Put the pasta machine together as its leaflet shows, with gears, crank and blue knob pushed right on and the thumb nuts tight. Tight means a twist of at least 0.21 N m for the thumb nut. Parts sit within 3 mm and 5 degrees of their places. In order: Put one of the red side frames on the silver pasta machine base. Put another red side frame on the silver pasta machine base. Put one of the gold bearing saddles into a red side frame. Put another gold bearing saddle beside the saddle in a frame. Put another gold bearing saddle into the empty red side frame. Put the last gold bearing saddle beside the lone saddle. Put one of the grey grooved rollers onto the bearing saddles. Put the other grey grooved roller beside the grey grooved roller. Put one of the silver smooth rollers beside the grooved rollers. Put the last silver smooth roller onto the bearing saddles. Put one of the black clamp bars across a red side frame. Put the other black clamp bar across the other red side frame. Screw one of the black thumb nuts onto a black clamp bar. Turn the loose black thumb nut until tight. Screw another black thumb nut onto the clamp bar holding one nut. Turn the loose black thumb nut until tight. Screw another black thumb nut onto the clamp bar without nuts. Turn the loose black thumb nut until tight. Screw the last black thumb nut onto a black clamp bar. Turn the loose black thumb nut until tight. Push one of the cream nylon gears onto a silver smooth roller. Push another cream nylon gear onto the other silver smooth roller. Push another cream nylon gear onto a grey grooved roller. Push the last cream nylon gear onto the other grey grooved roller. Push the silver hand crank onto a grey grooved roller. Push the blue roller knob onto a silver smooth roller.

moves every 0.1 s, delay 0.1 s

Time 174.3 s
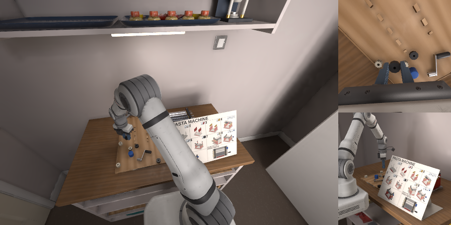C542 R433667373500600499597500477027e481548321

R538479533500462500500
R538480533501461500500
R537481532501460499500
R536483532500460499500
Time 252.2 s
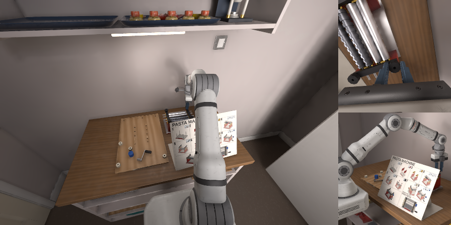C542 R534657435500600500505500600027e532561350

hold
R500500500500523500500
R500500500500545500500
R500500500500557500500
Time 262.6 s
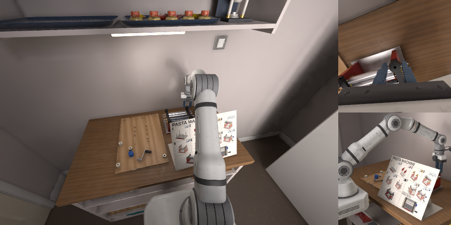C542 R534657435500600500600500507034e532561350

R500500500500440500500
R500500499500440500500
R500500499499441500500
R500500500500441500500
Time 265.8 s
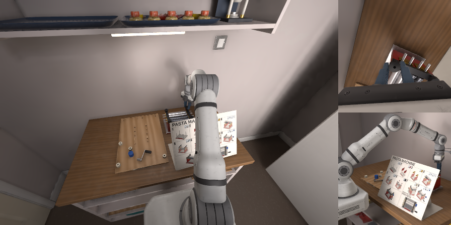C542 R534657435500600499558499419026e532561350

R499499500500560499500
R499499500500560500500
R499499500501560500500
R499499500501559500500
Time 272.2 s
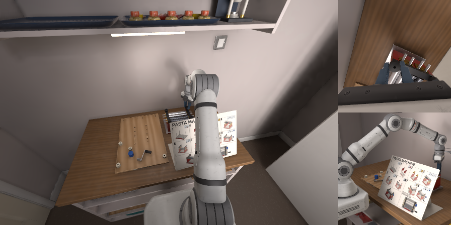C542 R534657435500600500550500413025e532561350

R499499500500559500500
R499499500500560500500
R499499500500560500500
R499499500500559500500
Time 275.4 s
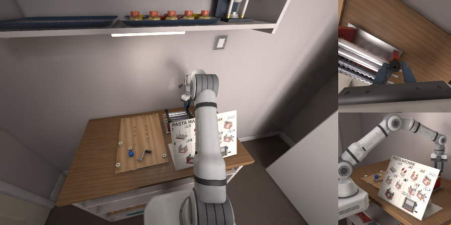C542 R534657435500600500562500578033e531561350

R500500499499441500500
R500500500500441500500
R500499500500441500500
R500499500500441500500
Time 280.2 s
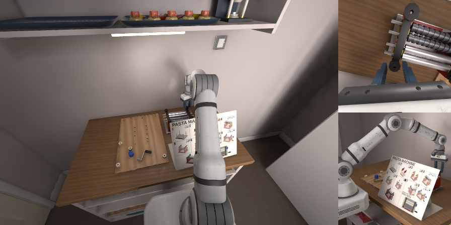C542 R534657435501600499415500447036e532561350

R500498499
R500489499500499501500
R497478498499498501500
R486475493499495503500
R473479485498492505500
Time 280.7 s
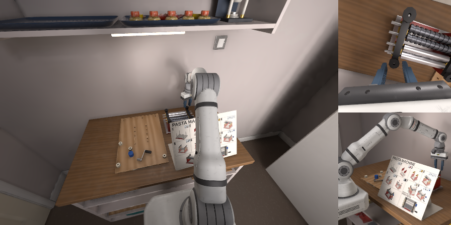C542 R533652434499600499416499445036e531559349

R460486478497488507500
R452491474496485509500
R448497472496482511500
R447500472496480513500
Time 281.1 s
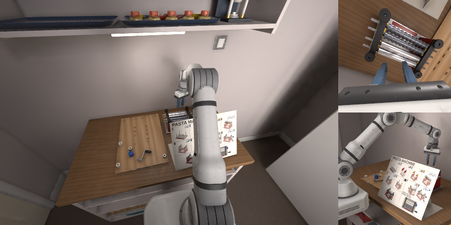C542 R516646425489599494428488431036e527553344

R448502472497479515500
R448504471497479515500
R447506471498479516500
R447506471498478517500
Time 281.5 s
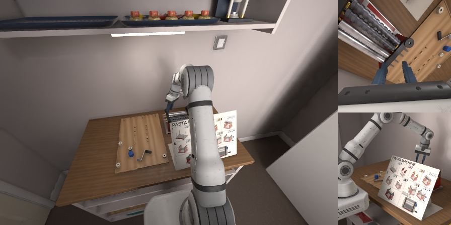C542 R495648414474595484455473415036e521550341

R448507472499478518500
R448508472500479519500
R448509472501480519500
R449509472502481519500
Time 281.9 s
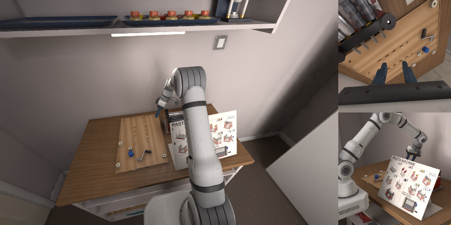C542 R474651402457586473490466407036e516551340

R449510472502482519500
R449510472503483519500
R449511472503485518500
R450512473504486518500
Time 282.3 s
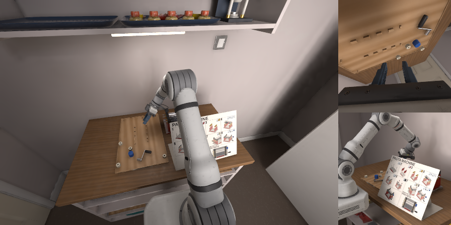C542 R453655391444575464522471407036e508554341

R451513473504488517500
R452514473505489516500
R452515474505491515500
R453517474505492514500
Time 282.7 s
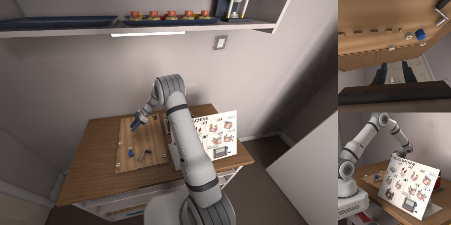C542 R433660380435563457543484411036e499558342

R455521476504494512500
R460524478504495510500
R472524485503496507500
R484521492502498505500
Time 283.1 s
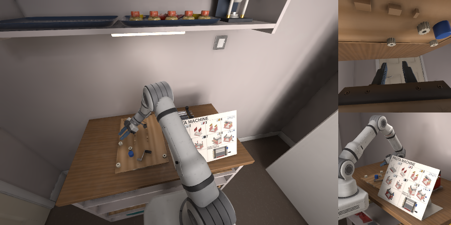C542 R416669370430555455552497415036e489566343

R494513498
hold
hold
hold
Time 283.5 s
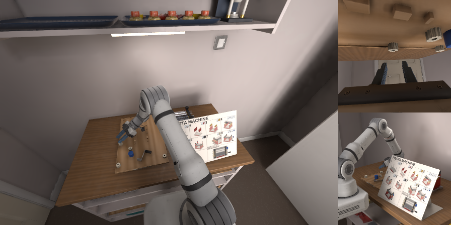C542 R413674369428553455553500415036e485571344

R500509500
R500518500
R500522499
R500518500
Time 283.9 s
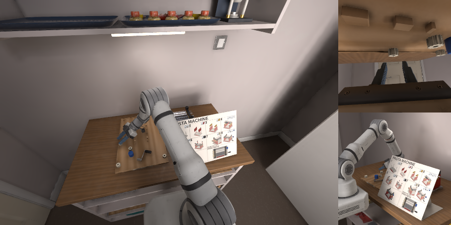C542 R413678369428553455553499415036e484573345

R501511499
hold
R500500500
R500500500500500500464
hold
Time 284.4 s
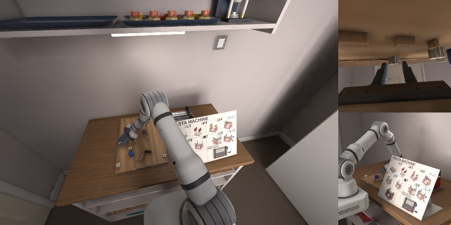C542 R413682369428553455553499415036e484577347

hold
hold
hold
hold
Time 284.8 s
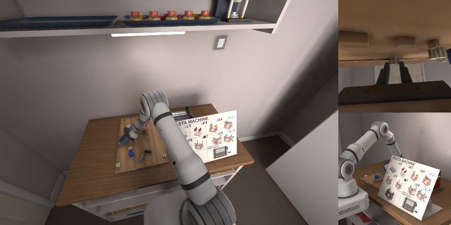C542 R413682369428553455553499415022e484577347

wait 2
R503487501500498498500
R508474504499496494500
R520468513498494486500
R533472522498492478500
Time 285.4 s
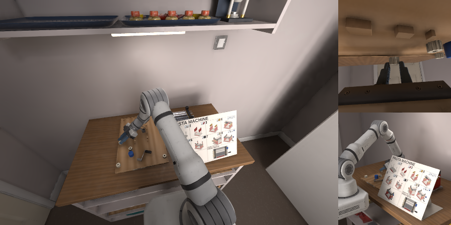C542 R414677370431555453555497417022e485573345

R543477530499491470500
R549482534502492464500
R551486537508495459500
R552488539513498457500
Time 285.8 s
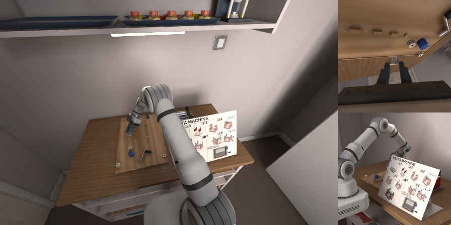C542 R430668380462575446559474423022e488570345

R551490541519501458500
R550492542523503460500
R550494544528505463500
R550497545531506467500
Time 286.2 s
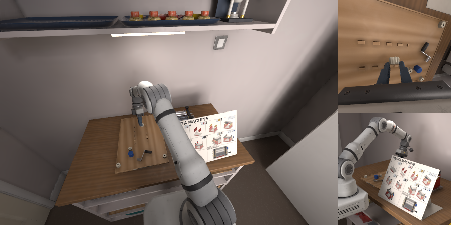C542 R451663397511593466540465415022e486569344

R549502544531506473500
R546506539528505479500
R539506527520503486500
R529504515512501493500
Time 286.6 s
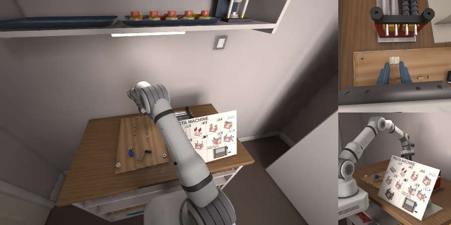C542 R470663414546589502522490403022e485568343

R516502506505500497500
R506501502502500499500
hold
hold
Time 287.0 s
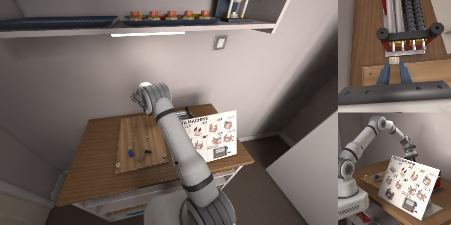C542 R478665419552585511521500402022e487567343

hold
R502500500
R505500500
R506499500
R506499501
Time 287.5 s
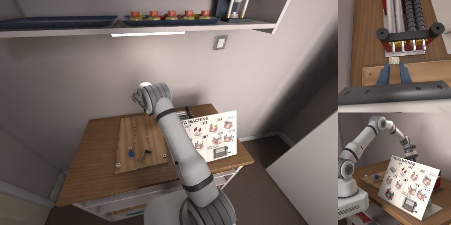C542 R479665419552585511521500402022e487567343

R506500501
R506500501
R506500501
R505500501
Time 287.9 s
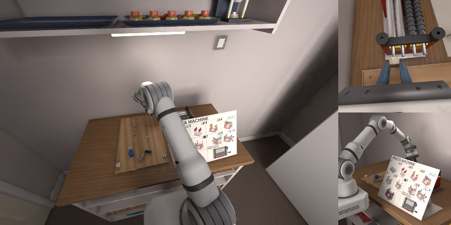C542 R481665419552585511521500402022e489566343

R505500501
R505499501
R504499501
hold
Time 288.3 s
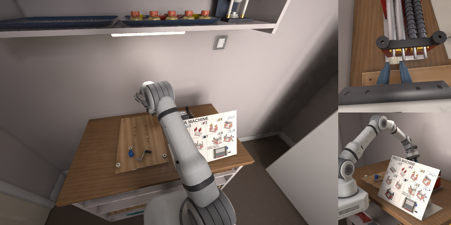C542 R483665419552585511521500402022e490566343

hold
hold
R500500500500500500510
R500500500500500500504
hold
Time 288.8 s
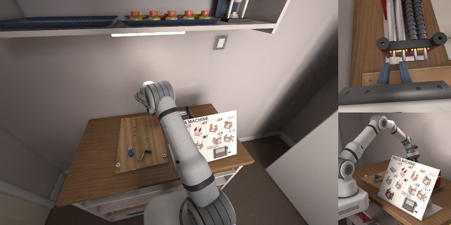C542 R484665420552585511521500402024e490566343

hold
R498500499
R494500498
R492500498
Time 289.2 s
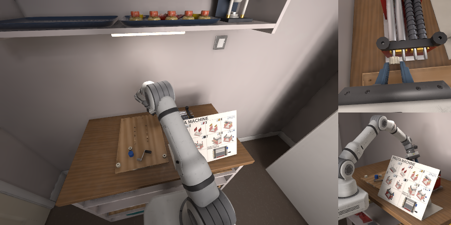C542 R483665420552585511521500402026e490566343

hold
hold
hold
R500499499500500500487
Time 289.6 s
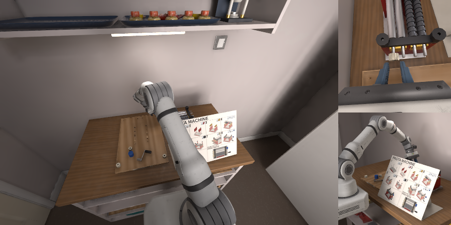C542 R481665419552585511521500402026e489566343

hold
hold
R500500500
R502500501
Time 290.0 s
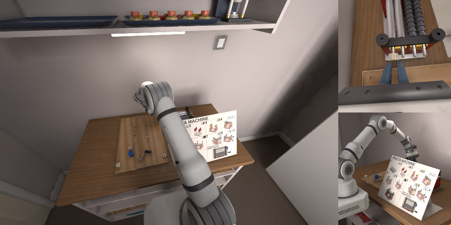C542 R481665419552585511521500402013e489566343

R505500501
R507500501
R508500501
R507500501
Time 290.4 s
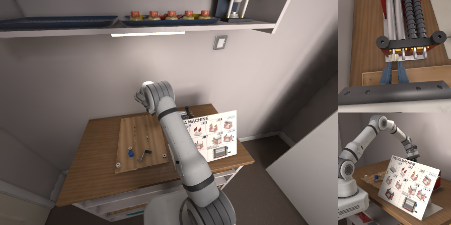C542 R483665419552585511521500402013e490566343

R506499501
R504499501
hold
hold
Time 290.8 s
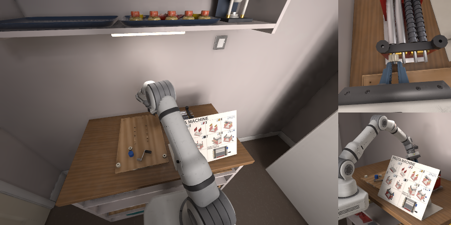C542 R485665420552585511521500402013e491565344

hold
R497490499
R494479497499500500523
R490471492495498501500
R486473484488496503500
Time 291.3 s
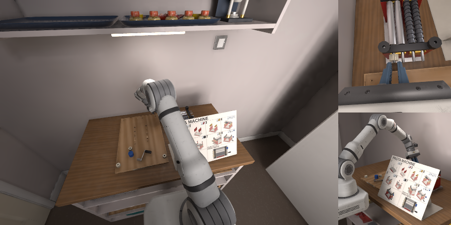C542 R484659419552585510521499402016e491564342

R477481471480494507500
R469491460474491510500
R463501452469488515500
R461508450466486519500
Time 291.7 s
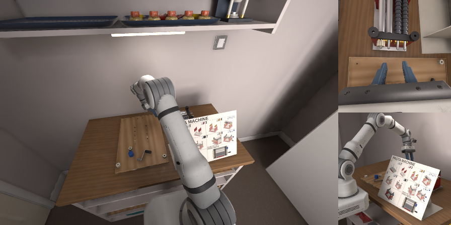C542 R474653407543590489532474409036e490560340

R461512451465486524500
R461514452466486528500
R462514454469486532500
R462515455472487534500
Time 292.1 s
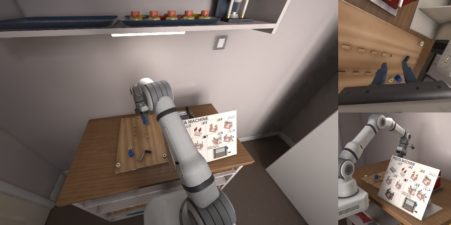C542 R458657387518586453561453437036e488564341

R462517455475489536500
R461519455478491538500
R462521457483494537500
R466523461488496533500
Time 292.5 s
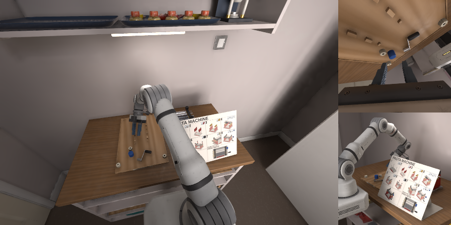C542 R441665367484565426590479462036e486571345

R475524471492498524500
R484522482495500516500
R493514492
hold
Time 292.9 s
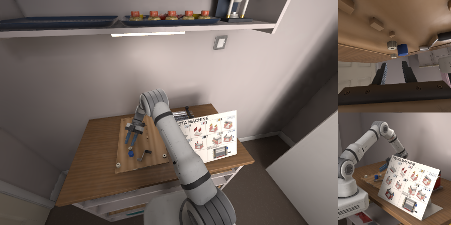C542 R433673359471553421594499465036e484576347

R500500499500500500500
hold
R500502500
R500511500
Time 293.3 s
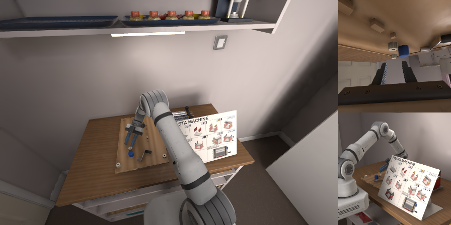C542 R433673358470553421594500465036e484577347

R500519500
R500522500
R500519500500500501500
R500511499
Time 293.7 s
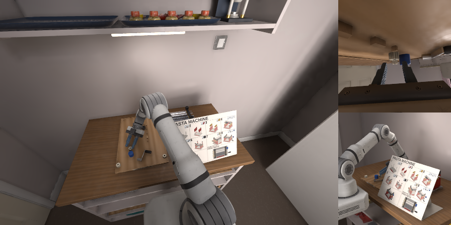C542 R433680358470553420594499465036e483582349

hold
R500500500
R500500500500500500464
hold
hold
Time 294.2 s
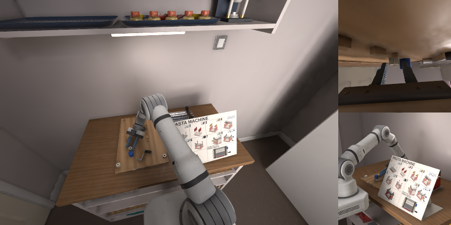C542 R433682358470553420594500465034e483584350

hold
hold
hold
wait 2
R504487504501500494500
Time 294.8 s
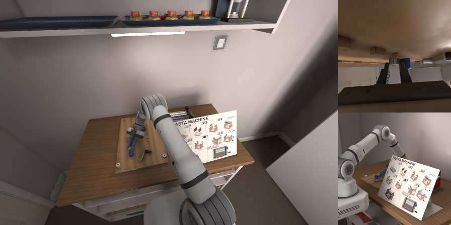C542 R433682358470553420594500465021e483584350

R509475509503501486500
R519469520508502475500
R528472529511503467500
R532477537515505462500
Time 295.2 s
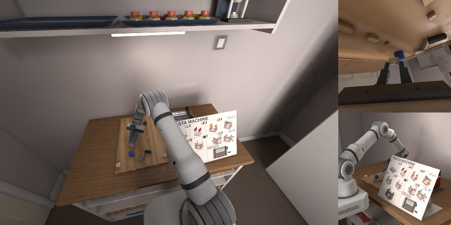C542 R438673364482564425590480462021e484577347

R533483538519508461500
R532486538523510463500
R531488539526511465500
R530490541530512468500
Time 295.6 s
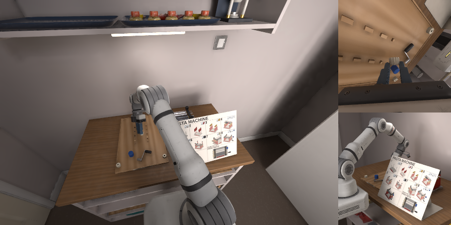C542 R451666379513583445566452443021e485570344

R531492543533513471500
R532494545536514476500
R533496547537514480500
R534501547535512484500
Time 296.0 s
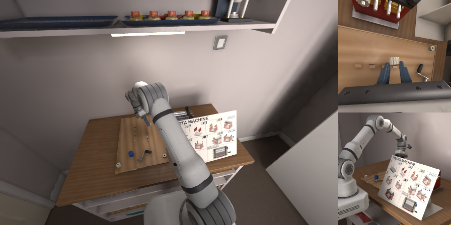C542 R465663399542590486532471410021e484565340

R535506543531510488500
R531507531522506493500
R525504517512503497500
R515501506505501499500
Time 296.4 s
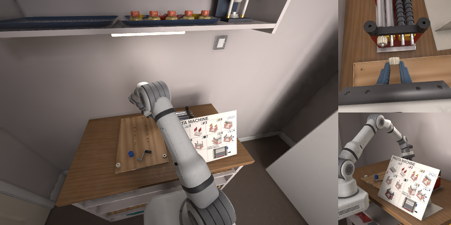C542 R476665412551586508521497402021e486564340

hold
hold
hold
R501500500
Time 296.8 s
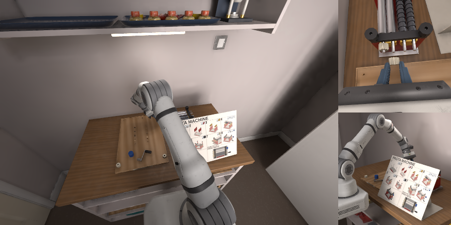C542 R479665413552585510520499402021e488563340

R503500500
R505500501
R506500501
R506500501
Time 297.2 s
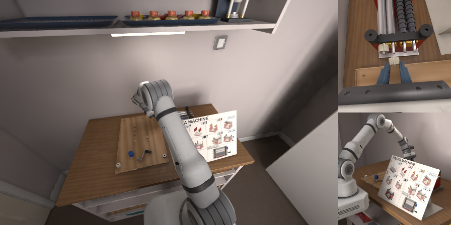C542 R480665413552585510520499402021e488563340

R506500501
R506499501
R506499501
R506499501
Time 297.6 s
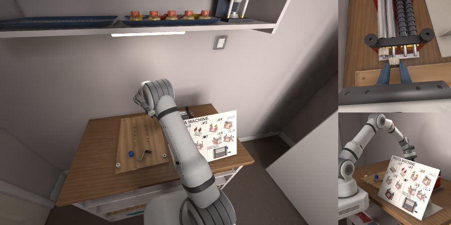C542 R483665413552585510520499402021e489562341

R506500501
R505500501
R503500500
R502500500
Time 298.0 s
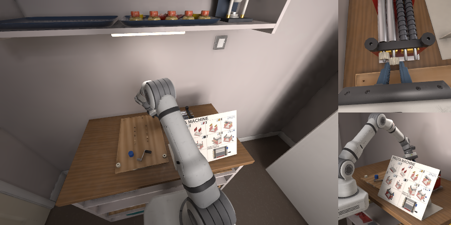C542 R485665414552585510520499402021e490562341

hold
hold
R500500500500499500510
R500500500500499500505
hold
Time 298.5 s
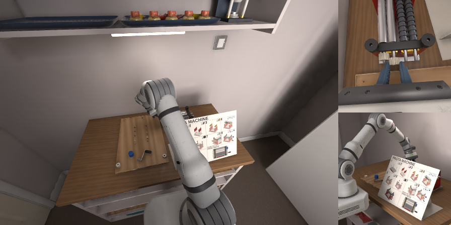C542 R485665414552585510521499402021e491562341

R500500501501500500500
R499500500
R495500499
R491500498
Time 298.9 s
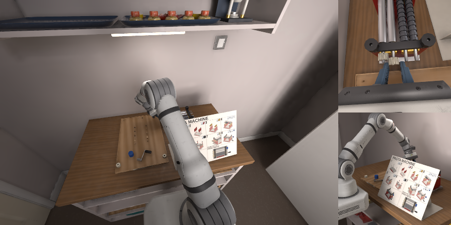C542 R485665414552585511521500402026e490562341

R492500498
hold
hold
R501499500500500500487
